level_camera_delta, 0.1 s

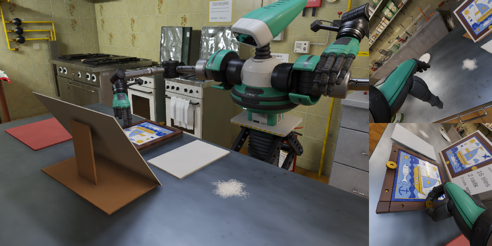R -265 421 1188, 2 100 -2, 30 -3 -95, 16, tips 14 32 123, 24 63 124, 5 63 124, -10 41 57, -22 41 51. L 374 161 727, -11 99 -12, 68 16 72, 96, tips 15 12 123, 21 -106 124, 4 -106 125, -13 -107 122, -28 -104 102. Base. Camera 468, 0 34 94, 100 1 0

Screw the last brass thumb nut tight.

R501499499500518500485t508534484i497485494m501485493r500500500l500500500 L500500500 B500500500
